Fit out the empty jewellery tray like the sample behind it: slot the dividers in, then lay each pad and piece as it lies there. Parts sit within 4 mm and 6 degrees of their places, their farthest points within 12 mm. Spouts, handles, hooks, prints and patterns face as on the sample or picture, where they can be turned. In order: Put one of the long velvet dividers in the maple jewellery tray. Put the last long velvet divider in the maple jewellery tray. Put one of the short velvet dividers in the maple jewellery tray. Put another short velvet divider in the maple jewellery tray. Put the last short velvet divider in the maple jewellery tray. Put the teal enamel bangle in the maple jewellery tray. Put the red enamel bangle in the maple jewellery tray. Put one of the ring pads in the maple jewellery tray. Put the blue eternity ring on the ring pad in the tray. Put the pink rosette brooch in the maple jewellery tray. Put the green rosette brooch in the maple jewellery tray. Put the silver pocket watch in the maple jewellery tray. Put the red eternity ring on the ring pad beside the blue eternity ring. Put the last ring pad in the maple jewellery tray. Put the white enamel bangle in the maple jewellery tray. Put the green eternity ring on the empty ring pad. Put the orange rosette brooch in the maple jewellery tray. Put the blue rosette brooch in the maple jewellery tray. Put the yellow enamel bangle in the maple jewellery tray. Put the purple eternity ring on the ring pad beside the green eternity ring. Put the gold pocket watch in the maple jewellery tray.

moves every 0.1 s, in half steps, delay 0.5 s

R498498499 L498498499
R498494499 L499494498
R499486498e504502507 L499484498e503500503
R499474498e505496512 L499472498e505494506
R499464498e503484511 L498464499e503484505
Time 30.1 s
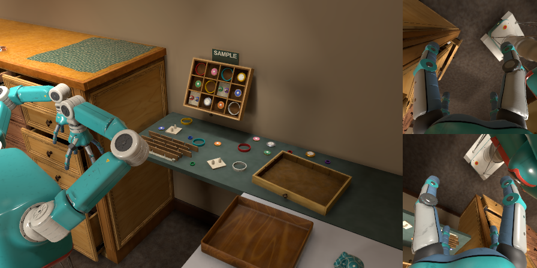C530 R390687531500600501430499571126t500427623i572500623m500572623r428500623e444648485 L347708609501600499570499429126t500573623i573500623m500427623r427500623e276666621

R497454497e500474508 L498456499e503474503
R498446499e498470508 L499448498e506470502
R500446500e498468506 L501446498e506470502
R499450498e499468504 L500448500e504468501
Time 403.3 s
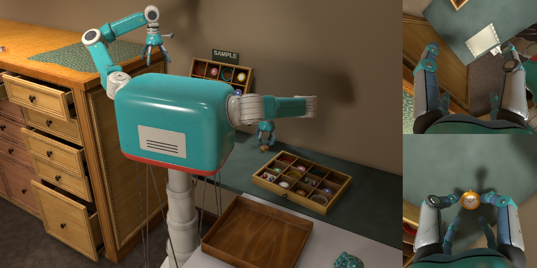C530 R580744650500600500571500571056t500465623i534500623m500535623r466500623e605665587 L444641676501600500592499462126t500573623i573500623m500427623r427500623e378615659

hold
R500516500500502500500
R501534502500504500500
R499536502
R499526502
R501514498
hold
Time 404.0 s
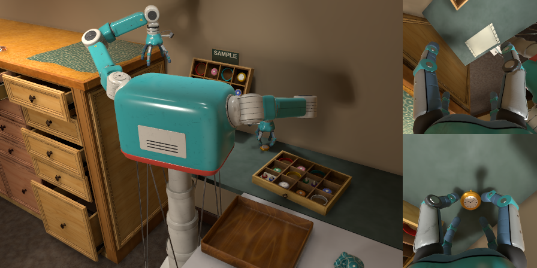C530 R581745650500600500571500570057t500465623i535500623m500535623r465500623e604666587 L444641676501600500592499462126t500573623i573500623m500427623r427500623e378615659

hold
hold
Rt500505500i495500500m500495500r505500500
hold
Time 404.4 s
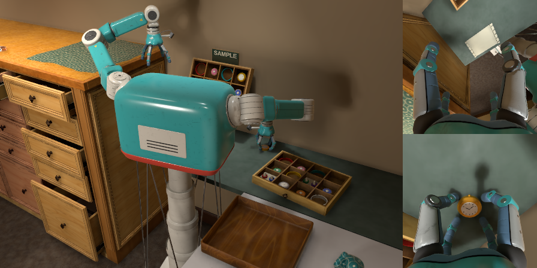C530 R581752650500600500572500569057t500465623i535500623m500535623r465500623e602670588 L444641676501600500592499462126t500573623i573500623m500427623r427500623e378615659

Rt500505500i495500500m500495500
Rt500505500i495500500m500495500r505500500
Rt500505500i495500500m500495500r504500500
Rt500505500i495500500m500495500r504500500
Rt500501500i499500500m500499500r505500500
Rt500503499i496500499m500496499r503500499
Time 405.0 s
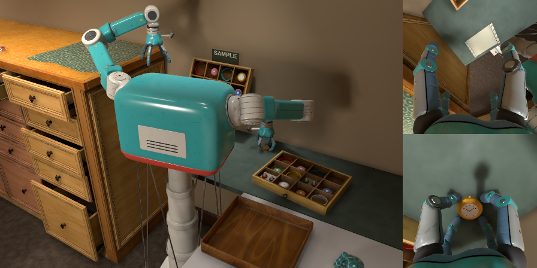C530 R581753650500600500572500569049t500469623i532500623m500532623r468500623e602670588 L444641676501600500592499462126t500573623i573500623m500427623r427500623e378615659

Rt500507497i491500497m500490497r508500497
Rt500510496i487500495m500487495r511500496
Rt500510496i486500495m500486495r512500496
Rm500486495r513500496
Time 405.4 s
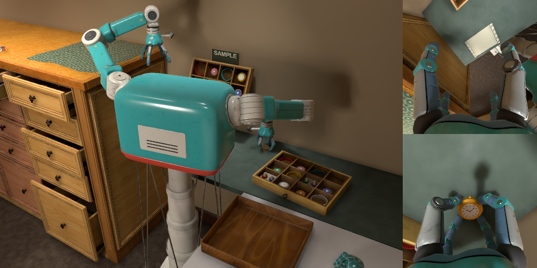C530 R581753650500600500572500569043t500472624i528500624m500529624r472500623e602670588 L444641676501600500592499462126t500573623i573500623m500427623r427500623e378615659

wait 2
R498478499
R499456496500502500500
R506438485500510500500
R514432473500518500500
R521444458500526500500e533464464
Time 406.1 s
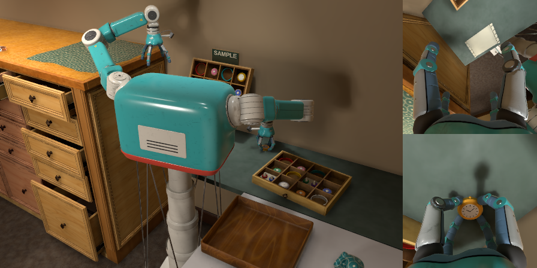C530 R581753650500600500572500569040t500474623i527500623m500528623r473500623e602670588 L444641676501600500592499462126t500573623i573500623m500427623r427500623e378615659

R522466446500534500500e534470454
R524484440499538502500
R522490440498538501500
R522492440498538499500
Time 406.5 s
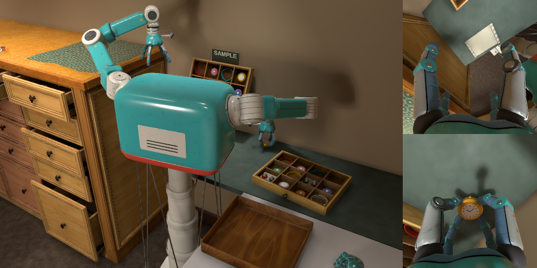C530 R582741648500600500577500564040t500474623i527500623m500528623r473500623e607663584 L444641676501600500592499462126t500573623i573500623m500427623r427500623e378615659

R520496439500538500500
R520498439500536500500
R520498439500536500500
R520498439500538500500
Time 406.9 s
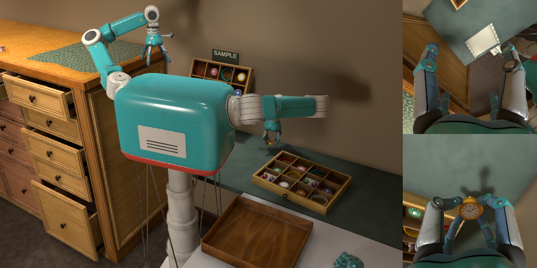C530 R587737636500600500591500541040t500474623i527500623m500528623r473500623e614658573 L444641676501600500592499462126t500573623i573500623m500427623r427500623e378615659

R520496439500538500500
R520496439498538499500
R522498440498536499500
R523498442500536500500
